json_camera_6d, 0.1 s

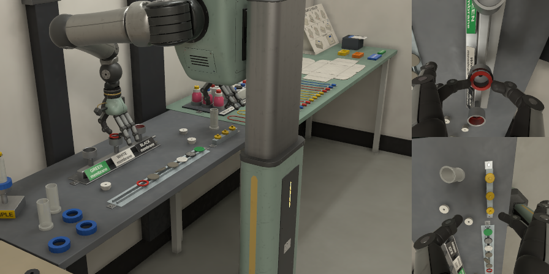R 45 -129 2084, 0 93 37, 84 20 -50, 65, tips 0 -42 141, 23 101 130, 0 41 142, -23 101 130. L -321 -5 1900, 0 93 38, -84 -20 51, 33, tips 0 27 129, 23 -84 143, 0 -23 131, -23 -79 145. Base. Camera 806, -1 -93 -38
{"right": {"position": [0.045, -0.129, 2.084], "rotation": [0.543, -0.317, 0.778, 0.840, 0.199, -0.505], "gripper": 0.065, "thumb": [0.000, -0.042, 0.141], "index": [0.023, 0.101, 0.130], "middle": [0.000, 0.041, 0.142], "ring": [-0.023, 0.101, 0.130]}, "left": {"position": [-0.321, -0.005, 1.900], "rotation": [-0.545, 0.317, -0.776, -0.838, -0.202, 0.506], "gripper": 0.033, "thumb": [0.000, 0.027, 0.129], "index": [0.023, -0.084, 0.143], "middle": [0.000, -0.023, 0.131], "ring": [-0.023, -0.079, 0.145]}, "base": [0.000, 0.000, 0.000]}

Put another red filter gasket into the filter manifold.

{"right": {"position": [0.045, -0.129, 2.084], "rotation": [0.543, -0.317, 0.778, 0.840, 0.199, -0.505], "gripper": 0.066, "thumb": [0.000, -0.043, 0.141], "index": [0.023, 0.103, 0.128], "middle": [0.000, 0.041, 0.142], "ring": [-0.023, 0.103, 0.128]}, "left": {"position": [-0.320, -0.003, 1.902], "rotation": [-0.545, 0.317, -0.776, -0.839, -0.203, 0.506], "gripper": 0.018, "thumb": [0.000, 0.025, 0.129], "index": [0.023, -0.084, 0.142], "middle": [0.000, -0.020, 0.130], "ring": [-0.023, -0.079, 0.145]}, "base": [0.000, 0.000, 0.000]}
